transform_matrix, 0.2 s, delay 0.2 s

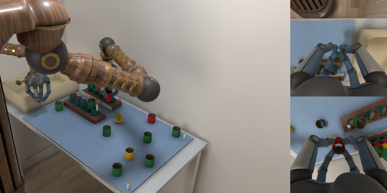R 601 23 215, 0 -1 -100, 92 39 0, 42, tips 0 -30 178, 30 0 178, 0 31 178, -31 0 178. L 367 340 137, 0 0 -100, -70 71 0, 13, tips 0 16 179, 16 0 178, 0 -16 179, -16 0 179. Base. Camera -380 -985 1021, 69 52 -50, 63 -77 7
right matrix: -0.394 0.919 -0.001 0.601 0.919 0.394 -0.009 0.023 -0.007 -0.004 -1.000 0.215; gripper: 0.042; thumb: 0.000 -0.030 0.178; index: 0.030 0.000 0.178; middle: 0.000 0.031 0.178; ring: -0.031 0.000 0.178
left matrix: -0.712 -0.703 0.000 0.367 -0.703 0.712 -0.001 0.340 0.001 -0.001 -1.000 0.137; gripper: 0.013; thumb: 0.000 0.016 0.179; index: 0.016 0.000 0.178; middle: 0.000 -0.016 0.179; ring: -0.016 0.000 0.179
base: 0.000 0.000 0.000

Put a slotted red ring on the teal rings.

right matrix: -0.588 0.809 0.000 0.585 0.809 0.588 0.000 0.122 0.000 0.000 -1.000 0.212; gripper: 0.027; thumb: 0.000 -0.027 0.177; index: 0.024 0.000 0.176; middle: 0.000 0.026 0.176; ring: -0.025 0.000 0.176
left matrix: -0.712 -0.703 0.001 0.367 -0.703 0.712 -0.002 0.340 0.001 -0.002 -1.000 0.137; thumb: 0.000 0.016 0.178; ring: -0.017 0.000 0.179
